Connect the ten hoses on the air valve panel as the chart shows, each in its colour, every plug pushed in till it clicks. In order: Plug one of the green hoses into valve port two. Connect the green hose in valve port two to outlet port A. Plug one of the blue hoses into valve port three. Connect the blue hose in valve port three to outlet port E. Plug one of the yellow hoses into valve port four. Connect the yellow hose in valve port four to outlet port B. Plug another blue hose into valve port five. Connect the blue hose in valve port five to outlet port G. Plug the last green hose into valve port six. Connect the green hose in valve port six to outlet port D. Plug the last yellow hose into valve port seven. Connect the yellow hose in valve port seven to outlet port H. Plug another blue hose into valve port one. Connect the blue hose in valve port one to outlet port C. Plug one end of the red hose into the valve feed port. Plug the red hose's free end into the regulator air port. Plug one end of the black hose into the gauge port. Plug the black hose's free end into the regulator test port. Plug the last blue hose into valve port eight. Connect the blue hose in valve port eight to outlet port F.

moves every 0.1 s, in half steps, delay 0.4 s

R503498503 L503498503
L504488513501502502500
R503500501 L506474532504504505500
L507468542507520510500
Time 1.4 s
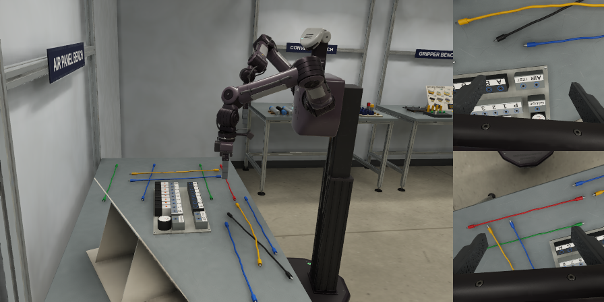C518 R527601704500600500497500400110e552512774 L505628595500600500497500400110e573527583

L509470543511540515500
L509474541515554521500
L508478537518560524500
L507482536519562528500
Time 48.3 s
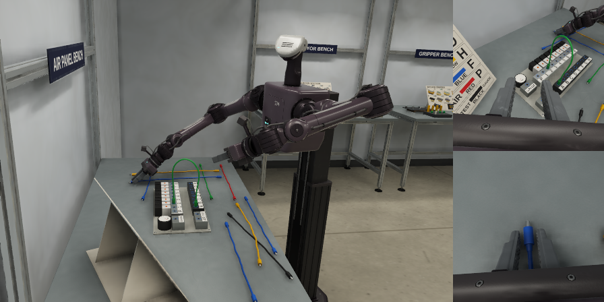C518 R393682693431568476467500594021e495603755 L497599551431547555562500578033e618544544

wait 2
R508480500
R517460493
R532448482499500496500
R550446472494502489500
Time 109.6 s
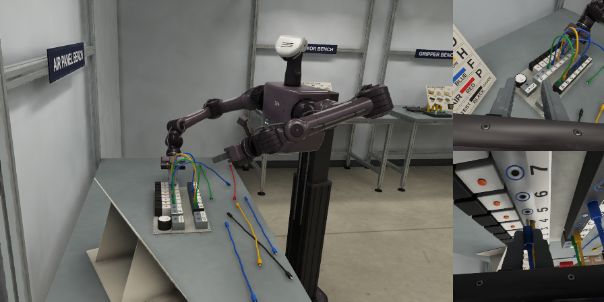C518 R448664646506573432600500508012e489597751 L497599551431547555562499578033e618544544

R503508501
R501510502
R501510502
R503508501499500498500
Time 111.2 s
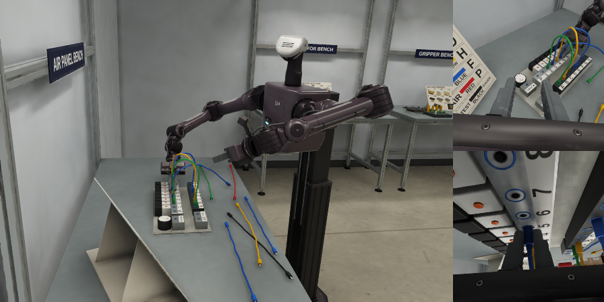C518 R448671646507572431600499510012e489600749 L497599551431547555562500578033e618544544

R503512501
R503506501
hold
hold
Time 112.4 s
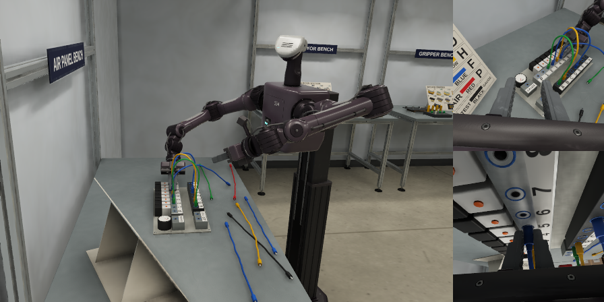C518 R448670646507573432600499510025e489599750 L497599551431547555562499578033e618544544

R501488510
R498476521
R498460534
R500448546
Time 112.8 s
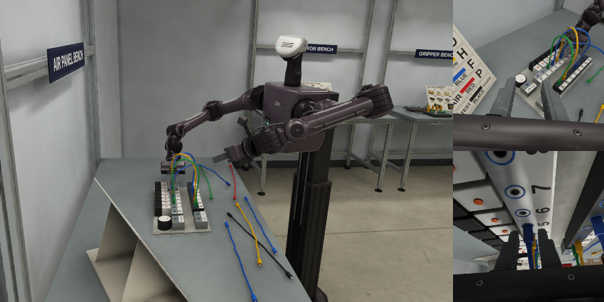C518 R448670646507573432600499510024e489599750 L497599551431547555562499578033e618544544

R508450552
R519462559503502497500
R539480570518508490500
R559500580534516481509
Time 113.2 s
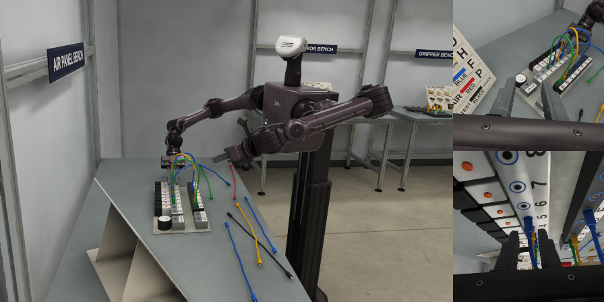C518 R447662653507573432600499509024e491595756 L497599551431547555562499578033e618544544

R569516581542522474500
R575526579544526472500
R580528575538528467500
R583524572530530463500e513488515
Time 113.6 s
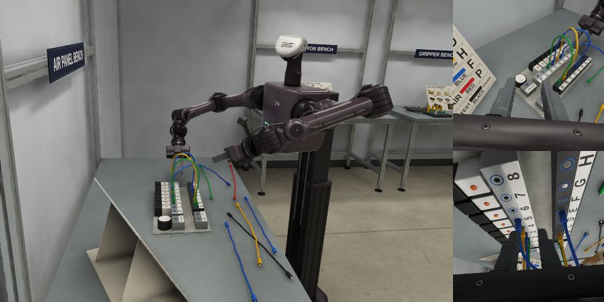C518 R455657668508581442600491502024e497589765 L497599551431547555562500578033e618544544

R588518567524528463500e519484519
R589512564518524463500
R593506561513522462500
R593500555510520465500
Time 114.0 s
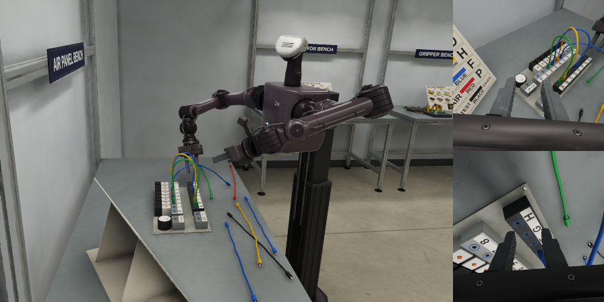C518 R475663686522591465591468472033e500585769 L497599551431547555562499578033e618544544

R583498545504518474500
R572498536500514481500
R554504525500508487500
R536512514
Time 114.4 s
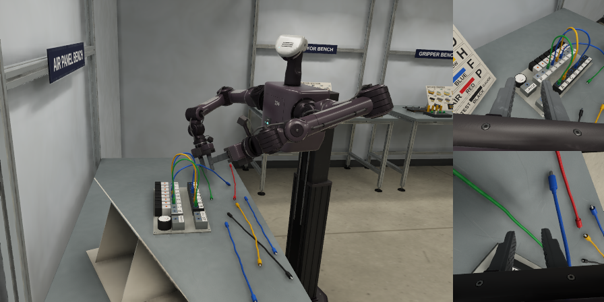C518 R492664698538587469575451456033e508581776 L497599551431547555562499578033e618544544

R516508505
R505502503
hold
hold
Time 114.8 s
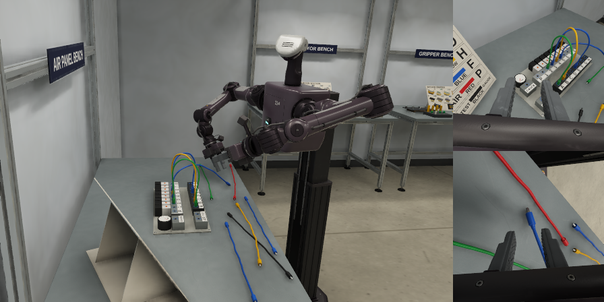C518 R505666703544583466567444451033e515576780 L497599551431547555562500578033e618544544

hold
hold
R500500500
hold
hold
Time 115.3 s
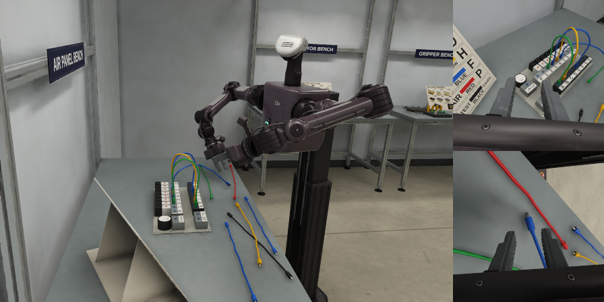C518 R505666703544583466567444451033e515576780 L497599551431547555562500578033e618544544

hold
R502504493498490501496
R502508485499476503500
R502514480499468503500
R505522477500466500500
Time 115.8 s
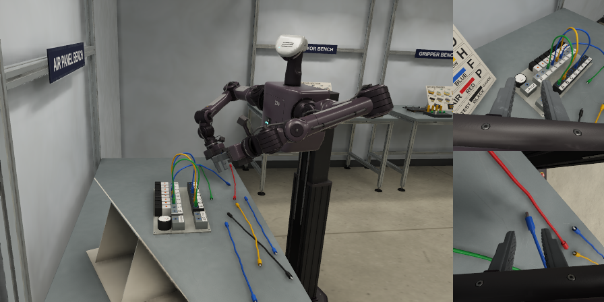C518 R505666703544583466567444451033e515576780 L497599551431547555562499578033e618544544

R512530479501470502500
R517532482499476503500
R519530488498484501500
R518528492500492500500
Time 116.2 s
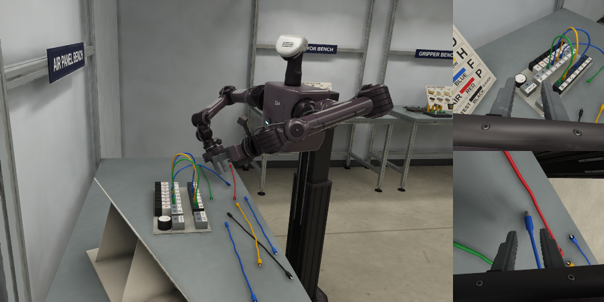C518 R505670699550583476576444467029e507584774 L497599551431547555562499578033e618544544

R515524495
R513518496
R510512499
R508510500
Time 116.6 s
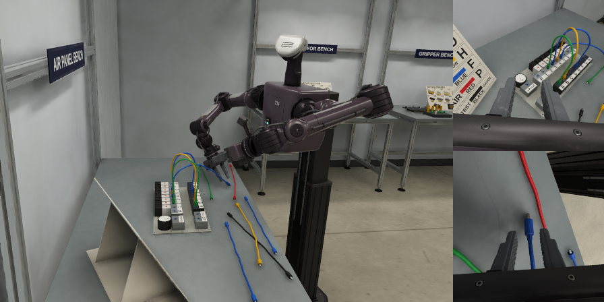C518 R509676696552583482580445478029e502591769 L497599551431547555562500578033e618544544

R506506500
R504504501
hold
hold
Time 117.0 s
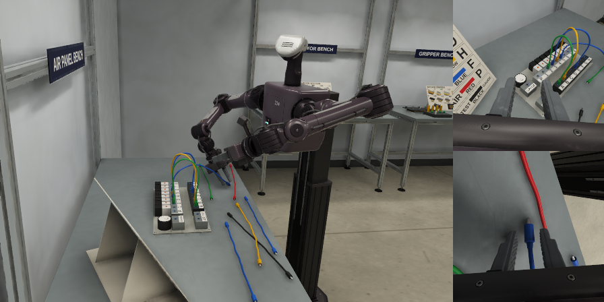C518 R511680695552583482580445478029e502592768 L497599551431547555562499578033e618544544

R501498502500500500471
hold
hold
hold
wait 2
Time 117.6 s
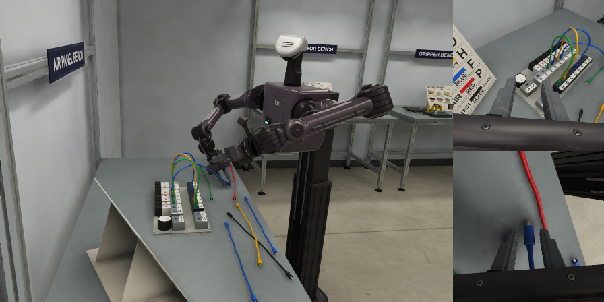C518 R511680695552583482580445478029e502592768 L497599551431547555562499578033e618544544

hold
hold
R490482495
R475466487499500504500
R455466476498506521500
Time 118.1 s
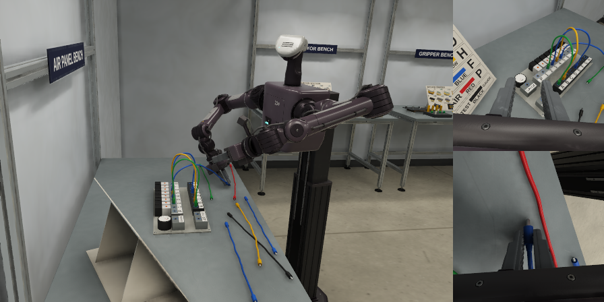C518 R511680695552583482580445478012e502592768 L497599551431547555562499578033e618544544

R437474467497512539500e500478508
R432482463500524548500e503480510
R436486463502538552500e507486508
R439488465499546551500
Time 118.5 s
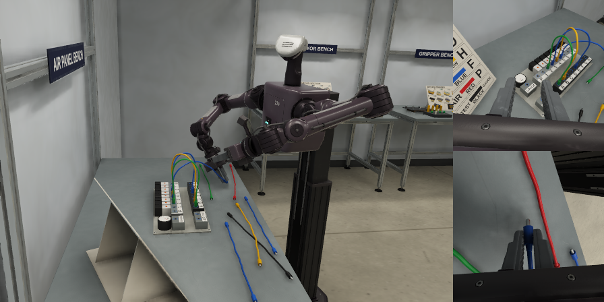C518 R505675692546587481584451476012e502591768 L497599551431547555562499578033e618544544

R443488465498548547500
R448488468495550545500
R451486469491550545500
R455486470488552542500
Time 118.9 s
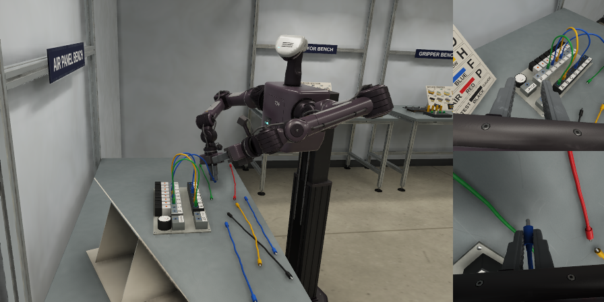C518 R490672683505597475587484454012e503587770 L497599551431547555562499578033e618544544

R459484471487552540500
R462480472485552538500
R464478473482552535500
R469478476480548529500
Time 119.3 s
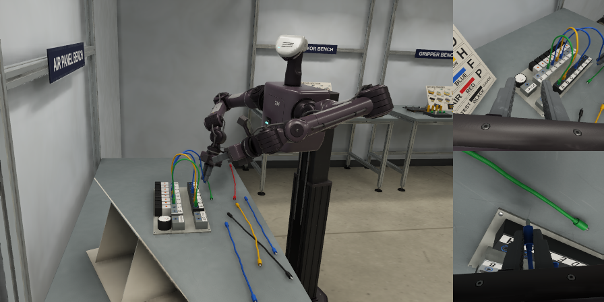C518 R479669676464590476564506423012e501592768 L497599551431547555562499578033e618544544

R474480479481540521500
R479492486488526508500
R485506492496512499500
R491506497
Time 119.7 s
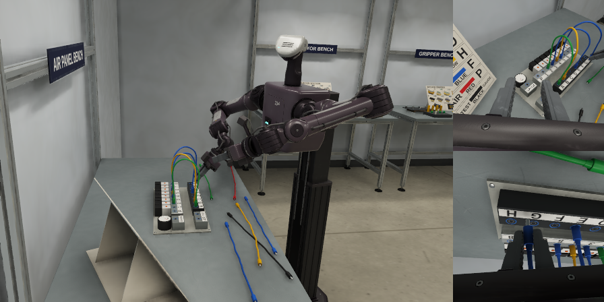C518 R471664670435574486528506404012e498604759 L497599551431547555562499578033e618544544

hold
hold
hold
hold
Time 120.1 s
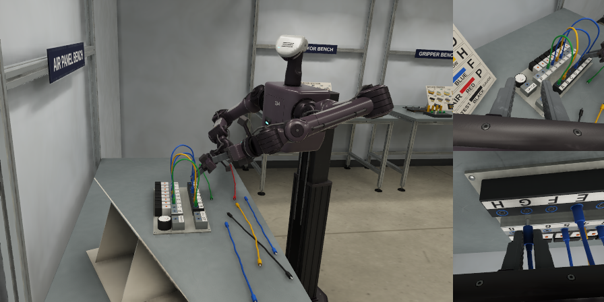C518 R467664667431572490516502401012e501612755 L497599551431547555562499578033e618544544

R501504504
R499508504497498499500
R499510504
R499510504
R501510504
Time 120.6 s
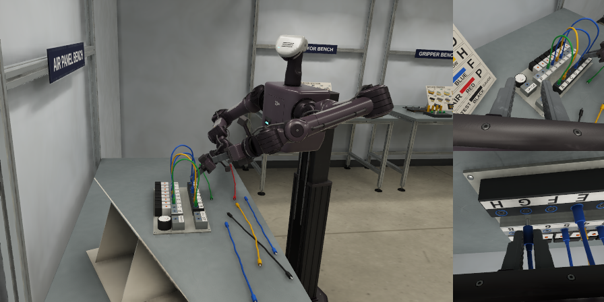C518 R467665667431572490516502401012e500611755 L497599551431547555562499578033e618544544

R503508501
R503510501
R501510502
R501508502
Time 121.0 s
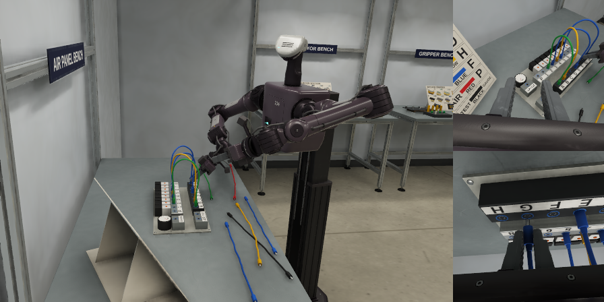C518 R467667667431572489517501401012e496604755 L497599551431547555562499578033e618544544

R501510504
R501512504
R501512504
R501516504
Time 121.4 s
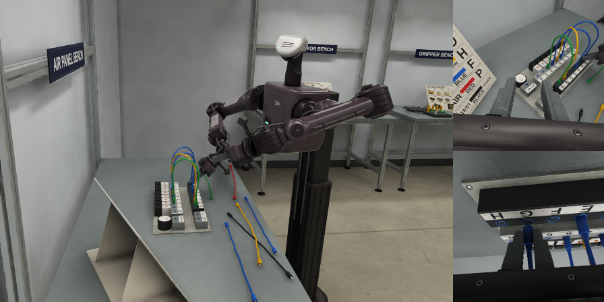C518 R467669667431572489516501401012e493601754 L497599551431547555562500578033e618544544

R501518504
R501520504
R501518504
R501522504
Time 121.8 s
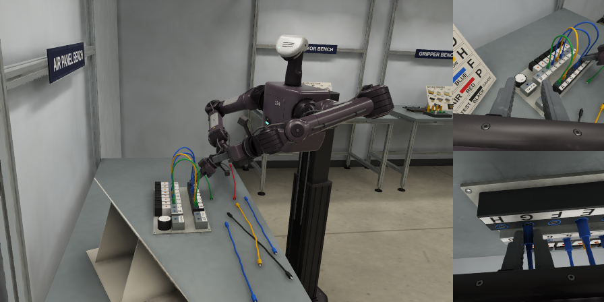C518 R467670667431571489516500401012e491598753 L497599551431547555562500578033e618544544

R501526504
R501522504
R501518504
R501512504e506514500
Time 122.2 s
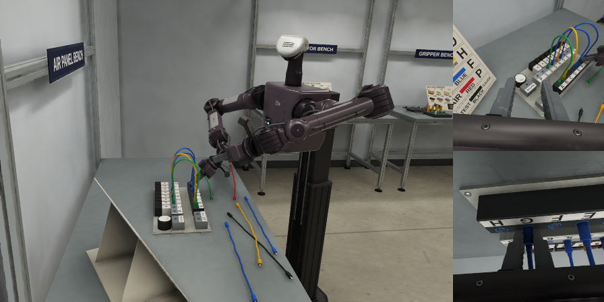C518 R467671667430570489516500401012e489596752 L497599551431547555562500578033e617544544

R501508504e508512498
Re506506498
hold
hold
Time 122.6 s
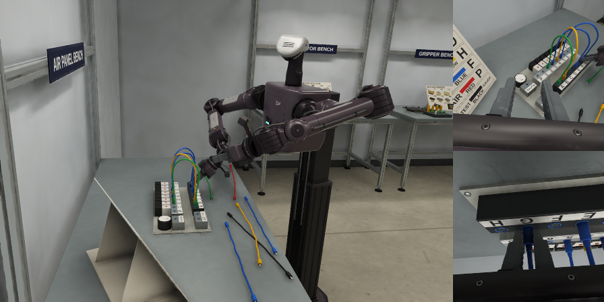C518 R467671667430571489516500401012e490597752 L497599551431547555562499578033e617544544

hold
R501502504
R501498504501500497515
R501496504501500497512
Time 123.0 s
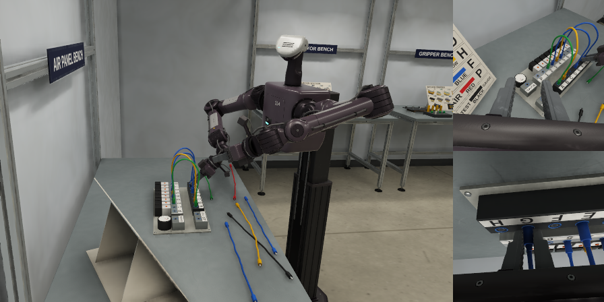C518 R467671667431571489516500401012e490598753 L497599551431547555562499578033e618544544

R501496504500500500500
hold
R504498501
R511488501
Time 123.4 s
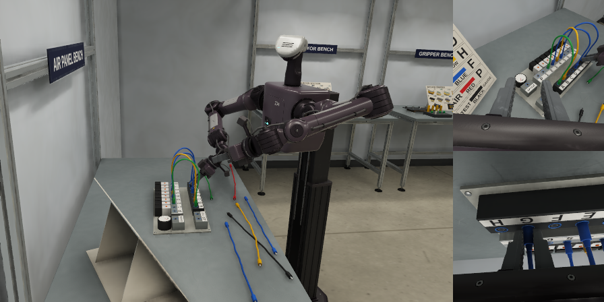C518 R466671667432573489517501401016e492600754 L497599551431547555562499578033e618544544

R520478502
R529468506
R534460508
R535466512500498500500
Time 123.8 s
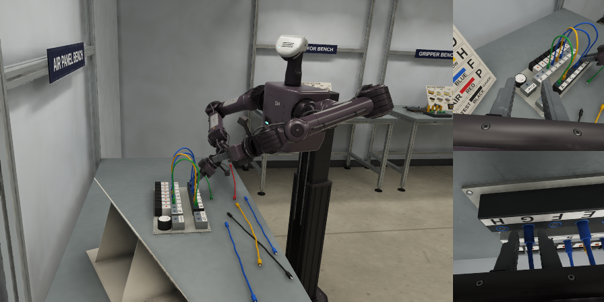C518 R467669667432572489517501401024e493602754 L497599551431547555562499578033e618544544

R531490513501490497500
R524510511505482496500
R513516508511474496500
R506516506515468495500
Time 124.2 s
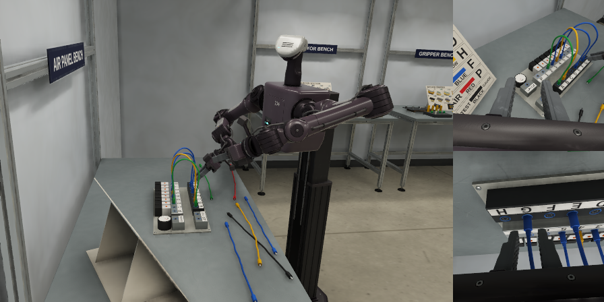C518 R474662669432573488517501402024e506613759 L497599551431547555562500578033e618544544

R503514510517464495500
R505514509520456496500
R506516506522444497500
R506514505525434500500
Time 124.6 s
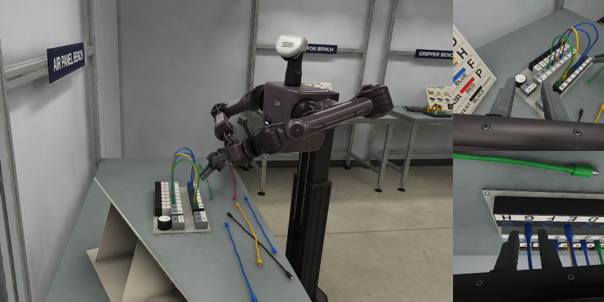C518 R478665670437576482536508407024e497599760 L497599551431547555562499578033e618544544

R506512505524432503500
R508510504521432506500
R507508502519430509500
R507506502518430511500
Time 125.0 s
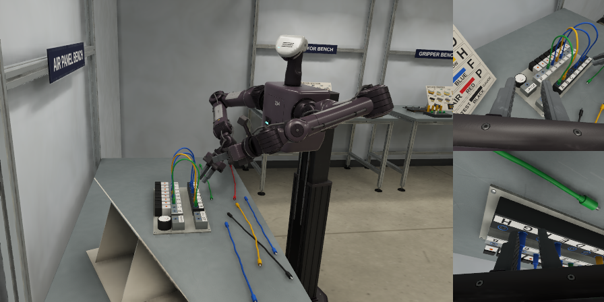C518 R479668671448581472570521432024e498586766 L497599551431547555562500578033e618544544

R508504504515430514497
R508502504514430517500
R507500502512432517500
R507500502508432520500
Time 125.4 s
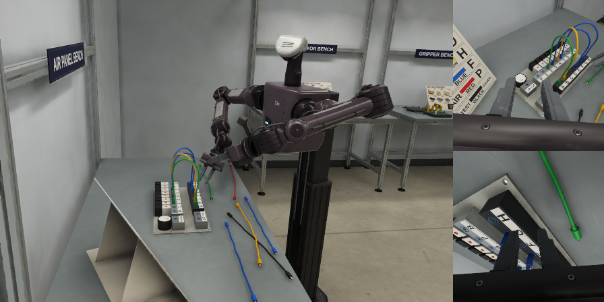C518 R480670671461583461592534480024e503582772 L497599551431547555562499578033e618544544

R509498501507432523500
R509496503506432525500
R509496501505434528500
R509496501503434529500
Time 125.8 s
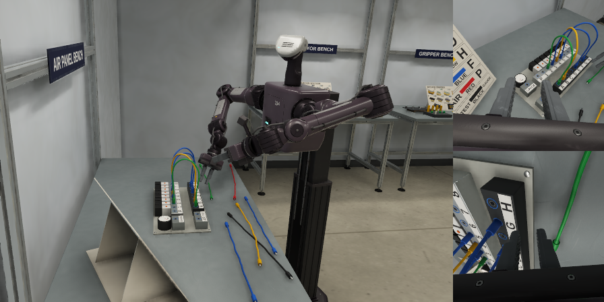C518 R481671672473583450583546532021e507580775 L497599551431547555562499578033e618544544

R509494501499434530500
R509492501498436532500
R511492501498438534500
R511492501497438537500
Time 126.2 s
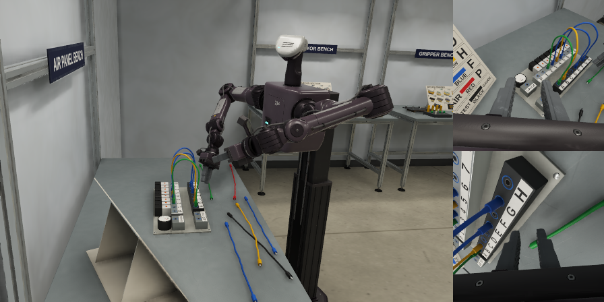C518 R483670672486580442540559571021e510578777 L497599551431547555562499578033e618544544

R509492501495438537500
R509492501493440538500
R511492501492440540500
R511492501490442543500
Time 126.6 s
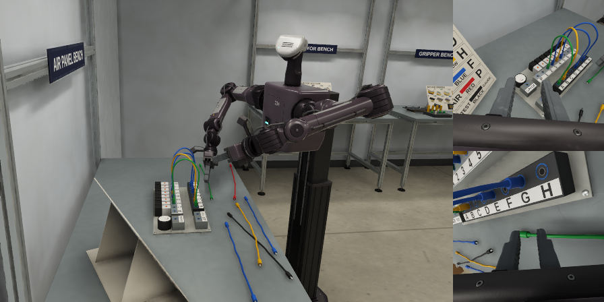C518 R485668672494576436493564577021e511578778 L497599551431547555562499578033e618544544

R509492501490444543500
R509492503491444545500
R511492503489444545500
R511494501490446547500
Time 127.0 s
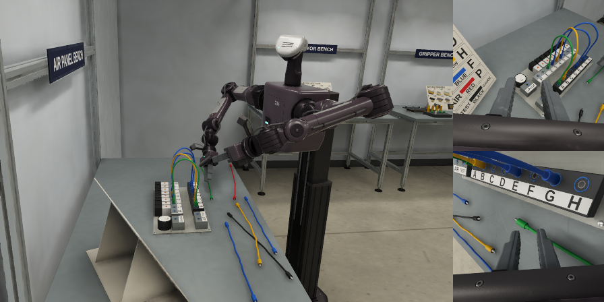C518 R487667671502572430442558558021e513577779 L497599551431547555562499578033e618544544

R508496500490448549500
R508498500492454547500
R508500500495462544500
R510510497498474534500e488498495
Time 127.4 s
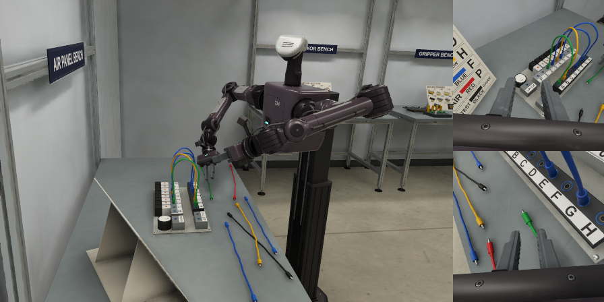C518 R489665672508568427408533522021e513577779 L497599551431547555562499578033e618544544

R510524491499488517500
R505522490500498506500
hold
hold
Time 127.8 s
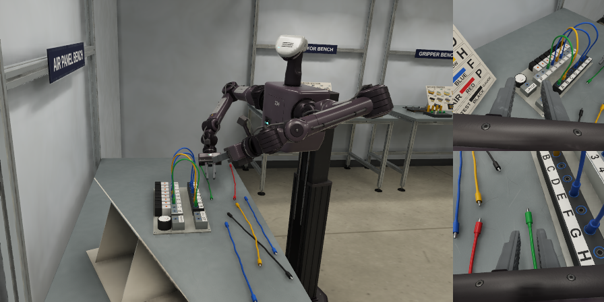C518 R490666671507568427400503492021e513577779 L497599551431547555562500578033e618544544

R503500503
hold
R502508493
R502518480
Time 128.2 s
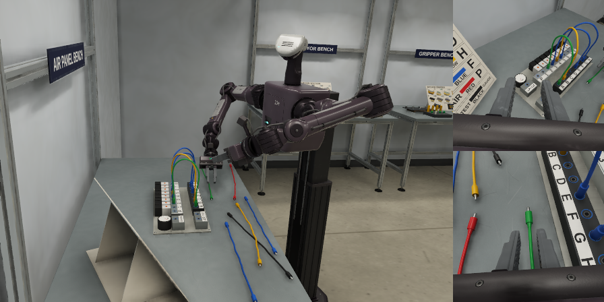C518 R491669670506568427400500491021e511578778 L497599551431547555562499578033e617544544

R504526472
R504532467e456518468
R504532467
R502524472
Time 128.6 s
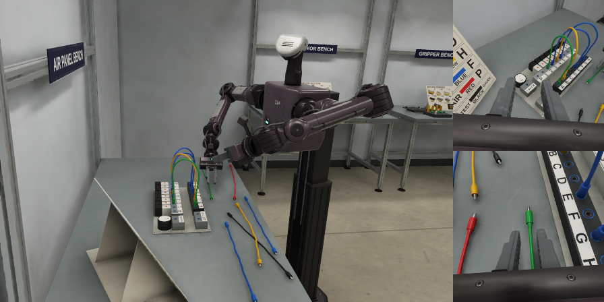C518 R491671668506568427400500491021e508579776 L497599551431547555562500578033e617544544

R504520478
R503516484
R502512487
R503510489502500499500
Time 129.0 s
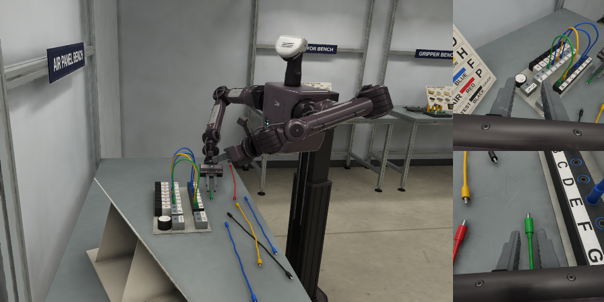C518 R492678660506568427400500491021e500583769 L497599551431547555562499578033e618544544

R500508494
R501504496
R502502499
hold
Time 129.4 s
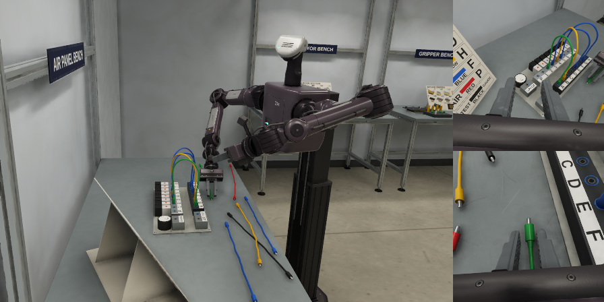C518 R492681657507568427400500492021e497586765 L497599551431547555562500578033e618544544

hold
R503500501500500500479
hold
hold
hold
